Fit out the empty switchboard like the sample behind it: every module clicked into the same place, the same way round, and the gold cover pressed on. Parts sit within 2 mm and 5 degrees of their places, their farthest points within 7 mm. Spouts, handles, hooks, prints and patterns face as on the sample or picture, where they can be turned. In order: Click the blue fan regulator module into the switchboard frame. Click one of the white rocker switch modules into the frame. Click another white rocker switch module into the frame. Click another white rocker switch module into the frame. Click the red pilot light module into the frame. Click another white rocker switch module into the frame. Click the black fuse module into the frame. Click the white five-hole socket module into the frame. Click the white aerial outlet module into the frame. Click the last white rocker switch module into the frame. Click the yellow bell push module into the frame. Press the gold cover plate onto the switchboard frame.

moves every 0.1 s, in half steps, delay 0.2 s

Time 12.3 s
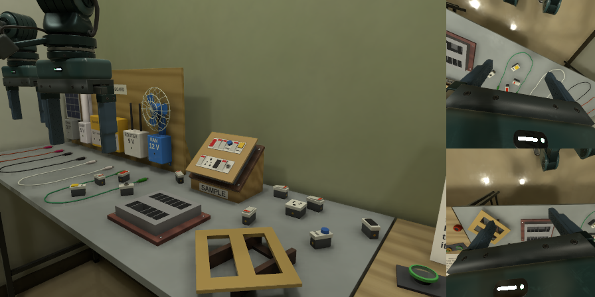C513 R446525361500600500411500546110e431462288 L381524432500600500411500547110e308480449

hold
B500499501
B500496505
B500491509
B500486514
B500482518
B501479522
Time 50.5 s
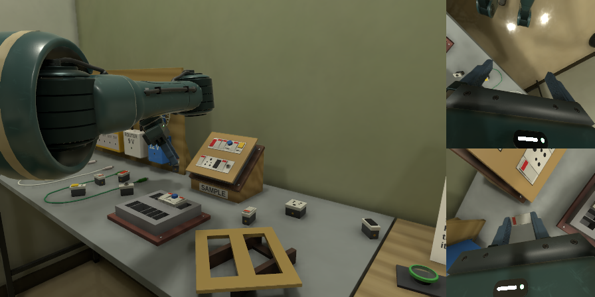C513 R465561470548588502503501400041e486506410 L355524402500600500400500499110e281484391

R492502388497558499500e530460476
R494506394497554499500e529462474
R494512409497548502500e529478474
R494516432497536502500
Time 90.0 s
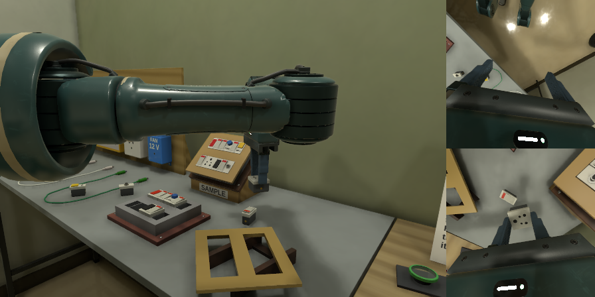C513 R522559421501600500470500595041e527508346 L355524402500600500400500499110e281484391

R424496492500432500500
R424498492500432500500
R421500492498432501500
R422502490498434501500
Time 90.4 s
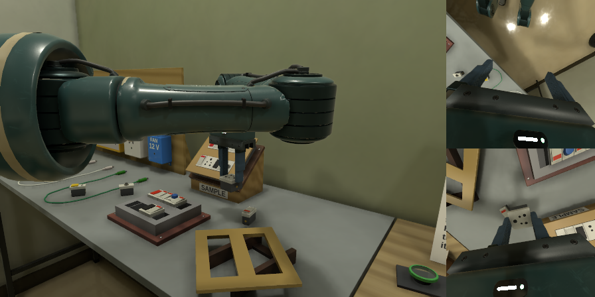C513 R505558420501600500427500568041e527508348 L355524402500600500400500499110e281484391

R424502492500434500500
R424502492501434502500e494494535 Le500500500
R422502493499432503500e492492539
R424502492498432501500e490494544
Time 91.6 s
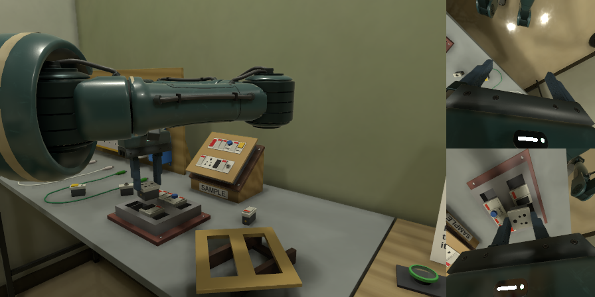C513 R455562415501600500428501431041e519508376 L355524402500600500400500499110e281484391

hold
hold
hold
hold
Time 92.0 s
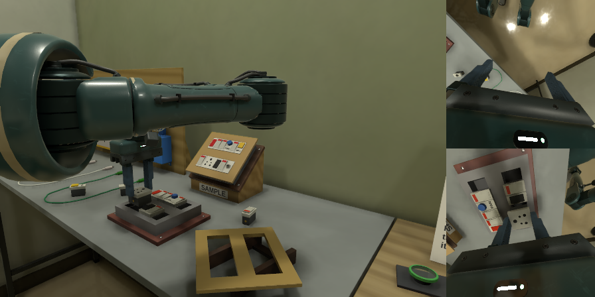C513 R452565414500600500437500422041e518509378 L355524402500600500400500499110e281484391

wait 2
R502506499
R502514499497500499500
R502518499
R500518500
R500516500
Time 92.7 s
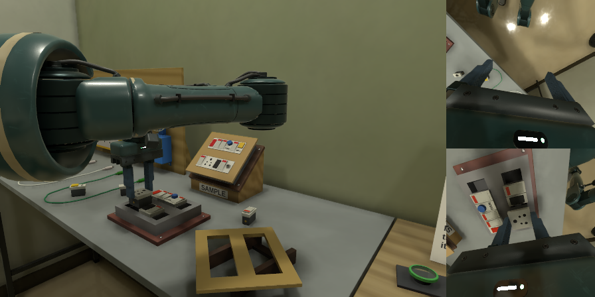C513 R452566414500600500437500423041e518509378 L355524402500600500400500499110e281484391

R500514500e501496502
R500510500
R500502500
hold
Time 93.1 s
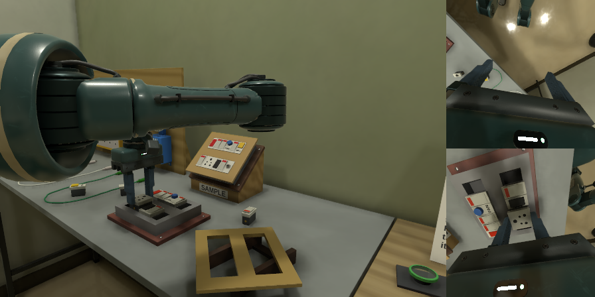C513 R452569414500600499437499423041e518510379 L355524402500600500400500499110e281484391

hold
R500510500
R500520500
R501524497
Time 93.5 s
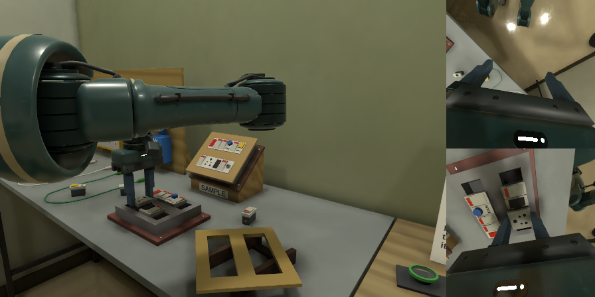C513 R452570414500600499437499423041e518509379 L355524402500600500400500499110e282484391

R502524496
R501526494
R502534492
R503540491
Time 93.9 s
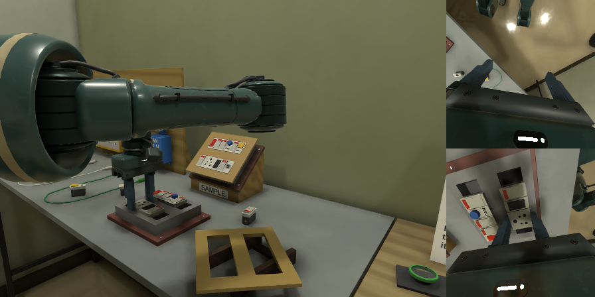C513 R452573414500600500437500423041e518511378 L355524402500600500400500499110e282484391

hold
R502520496
R500502500
R498498501
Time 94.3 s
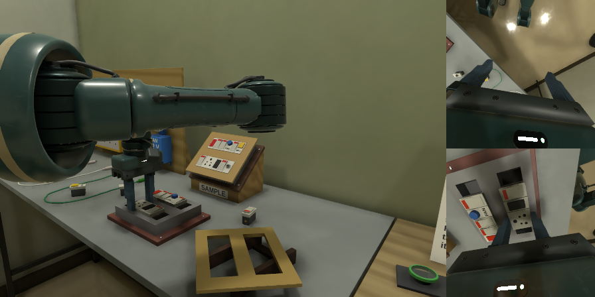C513 R452573414500600500437500423041e518511378 L355524402500600500400500499110e281484391

hold
hold
R500496500
R500500500500500500500
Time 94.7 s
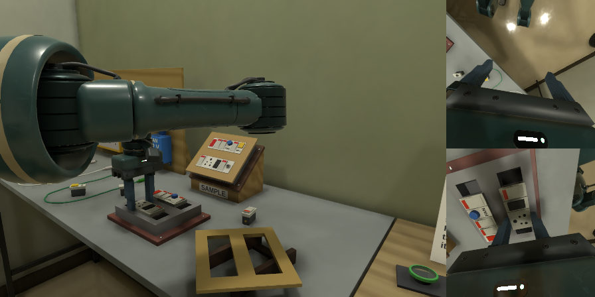C513 R452573414500600500437500423041e518511378 L355524402500600500400500499110e282484391

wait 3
R500500500500500500510
R500500500500500500508
hold
hold
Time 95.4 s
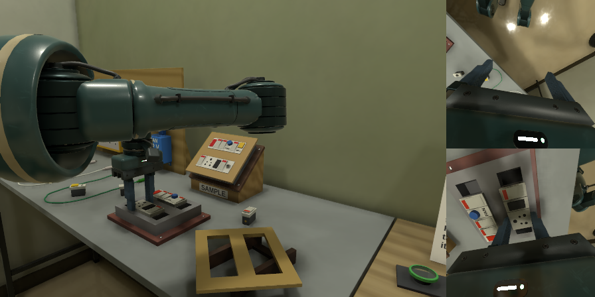C513 R452573414500600500437500423042e518511378 L355524402500600500400500499110e282484391

R500500500500500500507
R497484507500502500500
R493464514498504501500
R481456536498512501500
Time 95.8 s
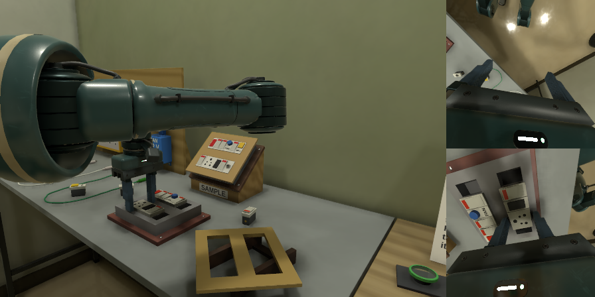C513 R452573414500600500437500423055e518511378 L355524402500600500400500499110e282484391

R467460559500520500500
R457472580502526499500
R451484591500530500500
R447494596500534500500e436490570
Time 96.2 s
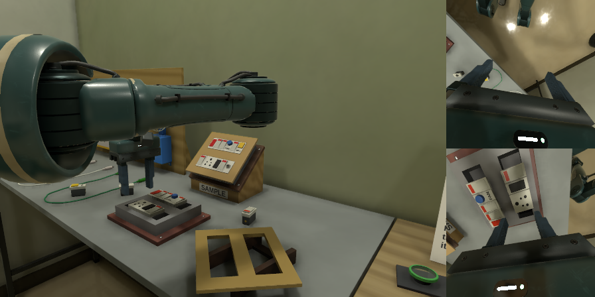C513 R448565422500600499430499429056e513508385 L355524402500600500400500499110e282484391

R447504596502534499500
R453512590502532499500
R458520579502528499500
R470528557503522501500
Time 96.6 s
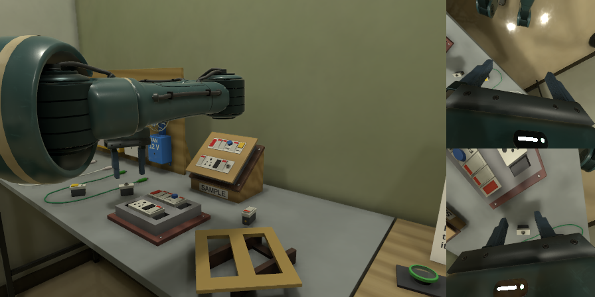C513 R438563440500600499416499446056e499507401 L355524402500600500400500499110e282484391

R483532532503514501500
R494524516
R499510506500502500500
hold
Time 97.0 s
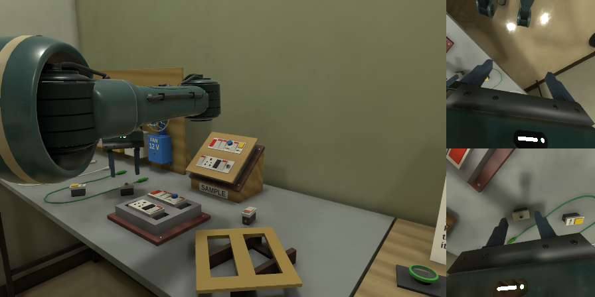C513 R430568456500600500407500463056e488510409 L355524402500600500400500499110e282484391

hold
hold
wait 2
R499520506
R498538508
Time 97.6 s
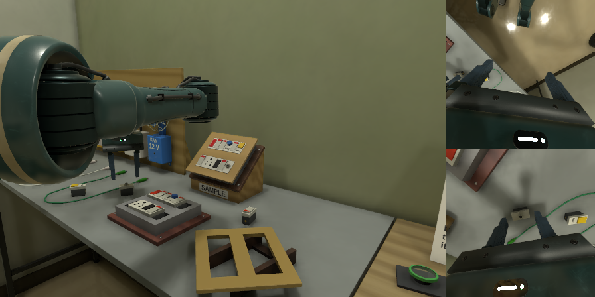C513 R430569456500600500407500464056e488510409 L355524402500600500400500499110e282484391

R499538506
R501524502
R500512500
hold
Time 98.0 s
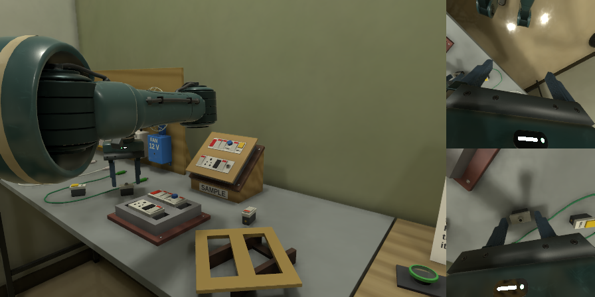C513 R430576458500600500407500464056e487513410 L355524402500600500400500499110e282484391

hold
R502500499500498500460
R502500499500498500460
R500500500500500500460
R500500500500500500460
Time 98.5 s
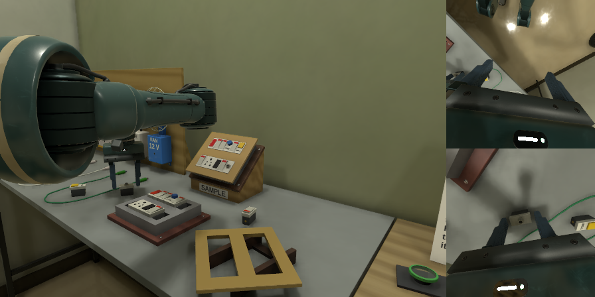C513 R430577458500600500407500464056e487514410 L355524402500600500400500499110e282484391

R500500500500500500490
R500500500500500500490
R500496500500500500490
R502480499
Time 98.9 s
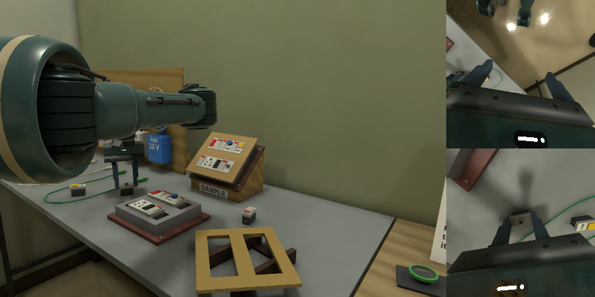C513 R430577458500600500407500463041e487514409 L355524402500600500400500499110e282484391

R506458494500496500500e509472496
R516442478500492500500
R528434458500486500500
R543442437500482500500
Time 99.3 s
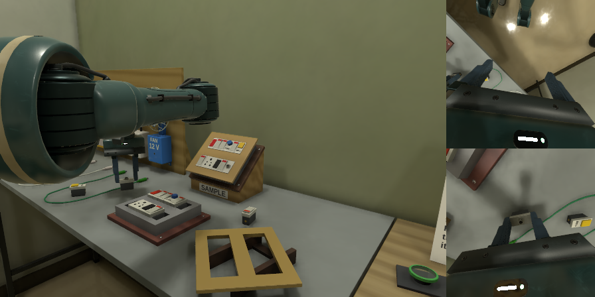C513 R430572457500600500407500462041e488511409 L355524402500600500400500499110e282484391

R553456423500480500500
R558474413498478501500
R560484409497478499500
R563494409499478498500
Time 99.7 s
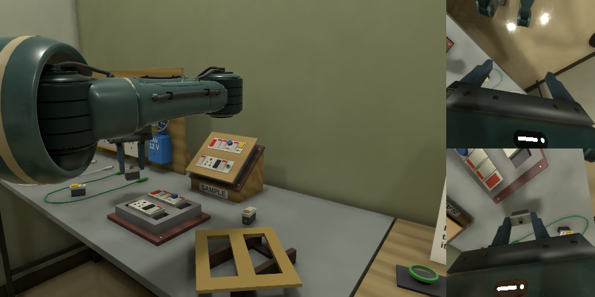C513 R441559442500600501414500449041e500506400 L355524402500600500400500499110e282484391

R561500411499478498500
R560506409497478499500e556500409
R560510412497478499500
R556514417500480500500
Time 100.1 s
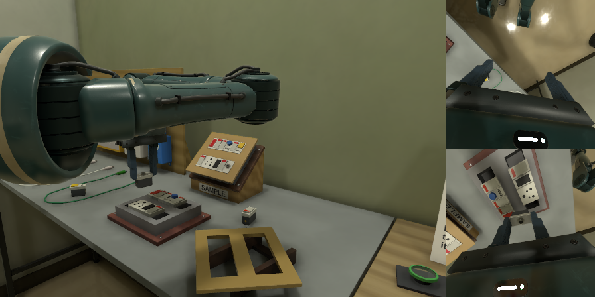C513 R454558422500600501424501435041e515507383 L355524402500600500400500499110e282484391

R549520428500482500500
R534526450497486499500
R519528471497492499500
R509518487500496500500
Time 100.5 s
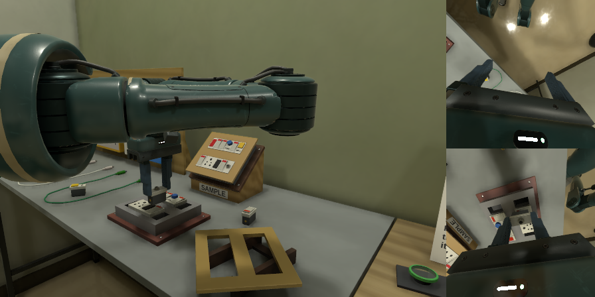C513 R465561406500600501433501426041e525508361 L355524402500600500400500499110e281484391

hold
hold
hold
hold
hold
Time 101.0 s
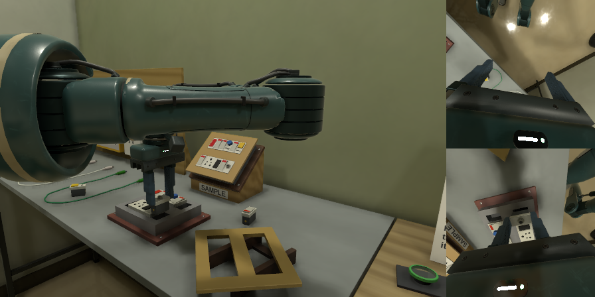C513 R467565402500600500436500423041e526509355 L355524402500600500400500499110e281484391

hold
R500508500
R500516500499500498500
R500518500
R500516500
R500516500
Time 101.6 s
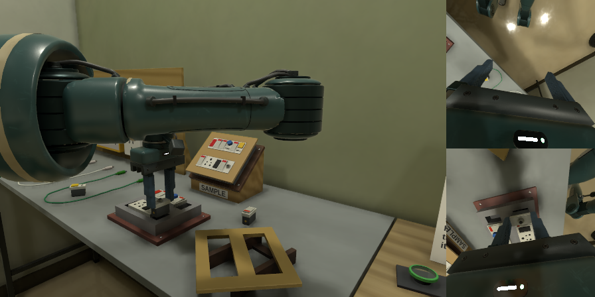C513 R467567402501600500436500423041e526509356 L355524402500600500400500499110e281484391

R500514500
R500508500
hold
hold
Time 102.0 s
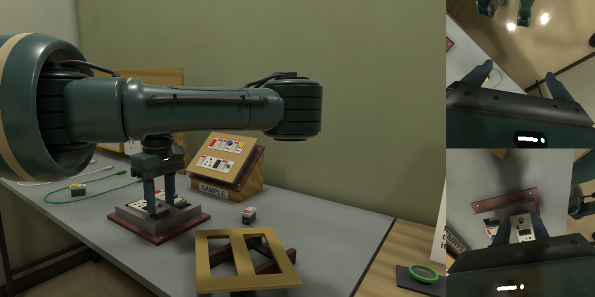C513 R467569402501600500436500423041e526510356 L355524402500600500400500499110e281484391

R500514500
R500524500
R499530498
R501530497
R501538494
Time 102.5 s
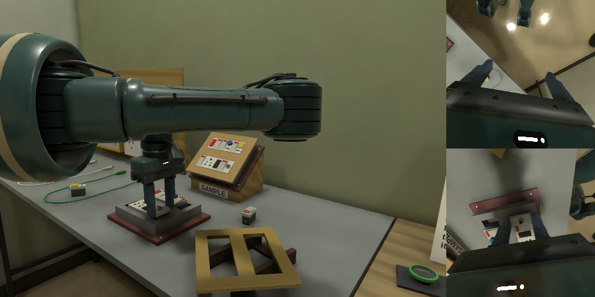C513 R467571402501600500436501423041e526510356 L355524402500600500400500499110e281484391

R500542493
R500536493
hold
R501518497
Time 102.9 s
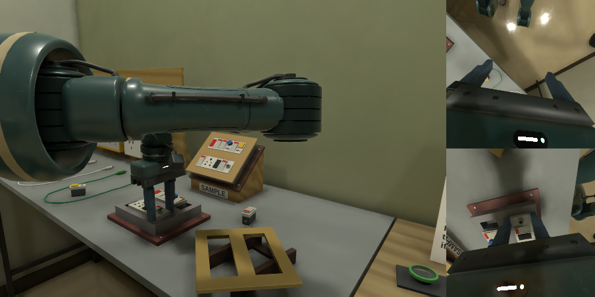C513 R467573402501600501436501423041e526510356 L355524402500600500400500499110e281484391

R500502500
R499498503
hold
hold
hold
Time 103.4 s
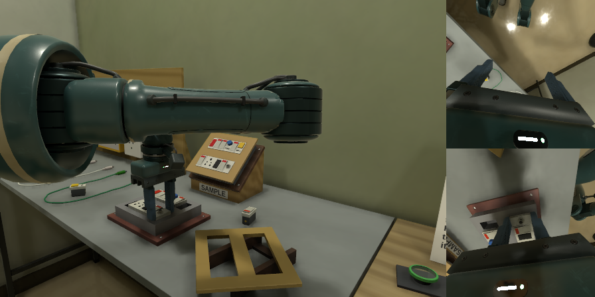C513 R467573402501600500436501423041e526511356 L355524402500600500400500499110e281484391

R500500500500500500500
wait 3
R500500500500500500510
R500500500500500500508
hold
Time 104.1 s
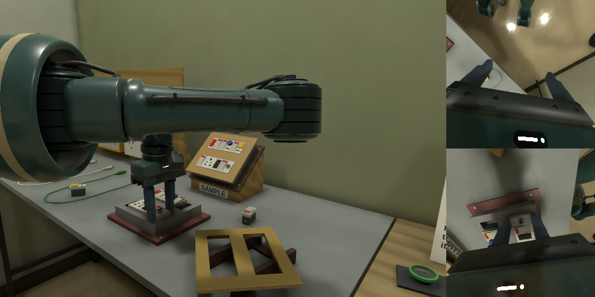C513 R467573402501600500436501423041e526510356 L355524402500600500400500499110e281484391

hold
R500500500500500500507
R506486501498500501500
R512468504498498501500
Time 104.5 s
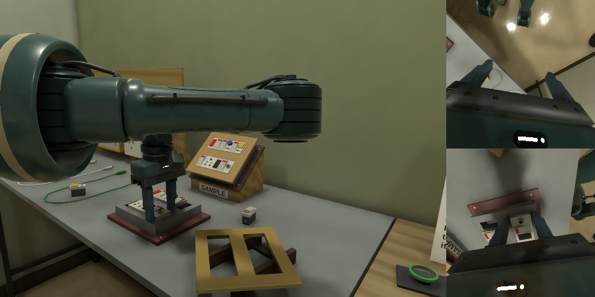C513 R467573402501600500436501423049e526510356 L355524402500600500400500499110e281484391

R533460510500496500500
R556462514500496500500
R577472517500494500500
R587484520500492500500
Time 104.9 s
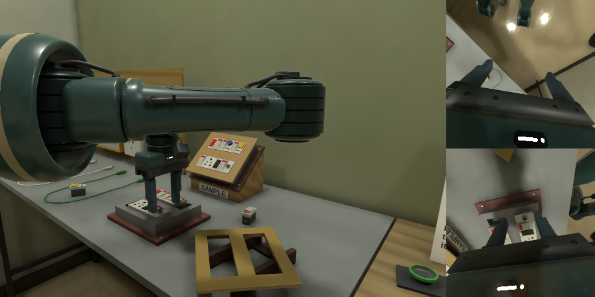C513 R469569403500600500437500422056e526509353 L355524402500600500400500499110e281484391

R592492521500492500500
R592498521502492499500
R592502521501492497500
R594506520499492498500
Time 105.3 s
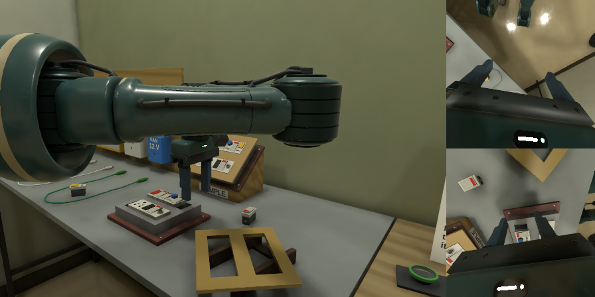C513 R489563407499600499442499419056e527508342 L355524402500600500400500499110e281484391

R588514519500492500500
R576520518502492499500
R554524513502494499500
R530528507
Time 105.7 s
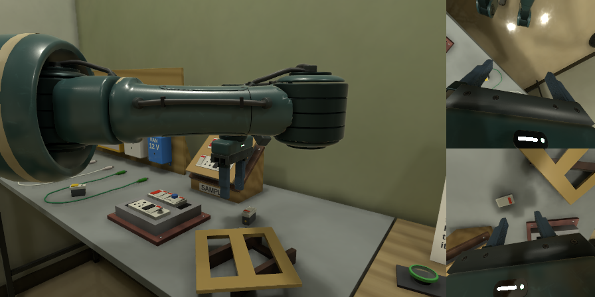C513 R510564411499600500447499415056e527508338 L355524402500600500400500499110e281484391

R514520503501498497500
hold
R500500500500500500500
R500500500
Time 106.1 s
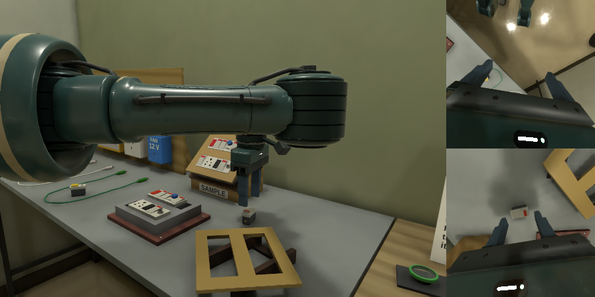C513 R518569413500600500449500414056e527508339 L355524402500600500400500499110e281484391

hold
hold
hold
R501520502
R502538503
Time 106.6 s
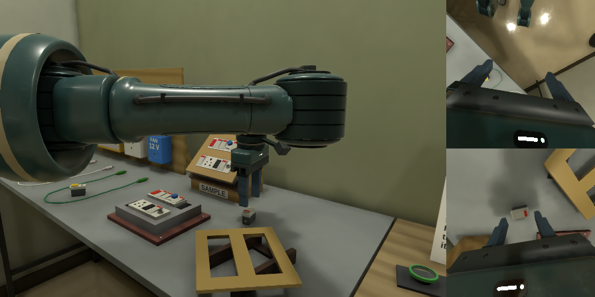C513 R518570413500600500449500414056e527508339 L355524402500600500400500499110e281484391

R501536502
R500524500500502500460
R500512500500502500460
R500504500500500500460
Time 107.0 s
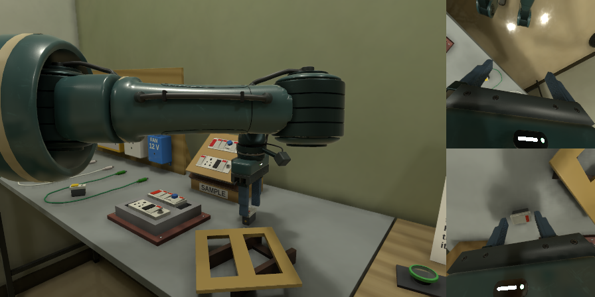C513 R518576413500600500449500414056e527508340 L355524402500600500400500499110e281484391

R500500500500500500460
R499500498500500500490
R499500498500500500490
R500498500500498500490
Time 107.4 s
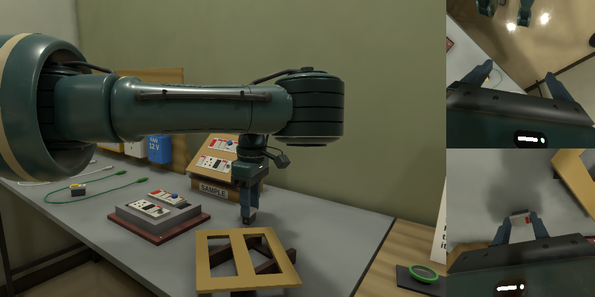C513 R518577413500600500449500414041e527508340 L355524402500600500400500499110e281484391

R498488501500496500500
R497476502500490500500
R491466501500476500500
R482460502500460500500
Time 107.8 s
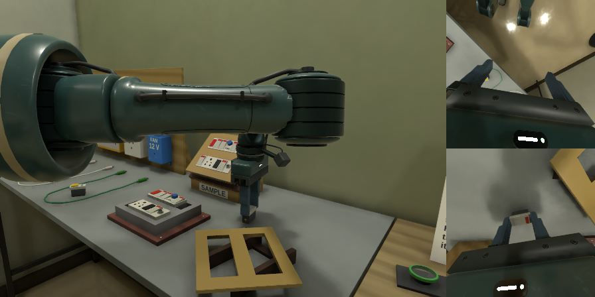C513 R518575413500600500451500413041e527508340 L355524402500600500400500499110e281484391

R469458501500446500500
R459460503500438500500
R451468505500436500500
R447476506500436500500
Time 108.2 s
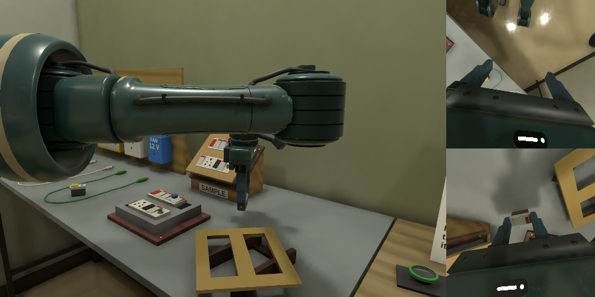C513 R513567414500600500482500402041e527508340 L355524402500600500400500499110e281484391

R446482504500434500500
R443484504500434500500
R441490505500436500500
R443492504500436500500
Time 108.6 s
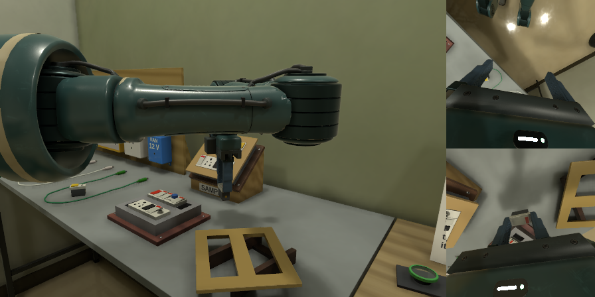C513 R503562415500600500526500403041e527508344 L355524402500600500400500499110e281484391

R443494504500434500500
R441498505500436500500
R441500505500436500500e494498542 Le500502500
R441500505500436500500e492494543
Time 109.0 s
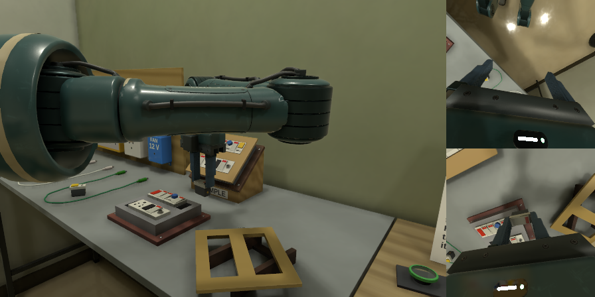C513 R490560416500600500569500428041e527509350 L355524402500600500400500499110e281484391

R442498506500436500500
R443502504498436501500
R443502504498436501500
R441500505500436500500
